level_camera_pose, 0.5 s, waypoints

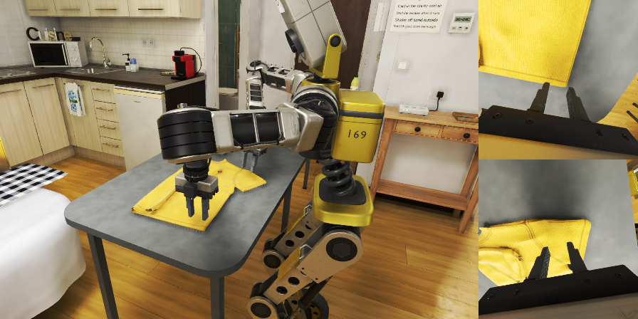R 43 485 1011, -9 99 4, 79 10 -61, 34. L -109 492 707, 0 100 0, 93 0 -36, 35. Base. Camera 545, 1 41 91, 100 -2 0
R511621503491599504579510439034 L473623427500600500593500464035 B500500500

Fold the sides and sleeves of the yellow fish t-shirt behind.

R520626499499600500582500442034
